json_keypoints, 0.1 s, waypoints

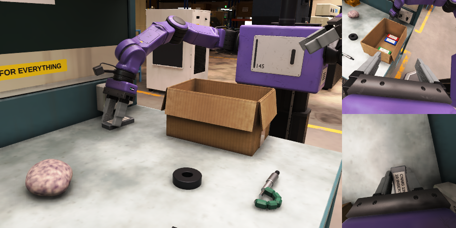R 740 -297 22, 39 -4 -92, -8 -100 1, 40. L 451 168 259, 28 -76 -59, -94 -35 0, 94. Camera 1324 330 317, -78 -54 -31, -58 82 2
{"right": {"points": [693.6, -292.2, 132.1, 742.9, -266.8, 21.6, 737.9, -326.4, 21.9]}, "left": {"points": [416.8, 259.4, 328.9, 397.5, 148.4, 258.5, 504.3, 188.2, 258.8]}}

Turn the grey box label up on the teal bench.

{"right": {"points": [693.3, -292.7, 132.8, 742.5, -269.4, 22.3, 737.9, -325.2, 22.6]}, "left": {"points": [416.6, 259.4, 329.1, 397.3, 148.4, 258.7, 504.2, 188.2, 259.1]}}
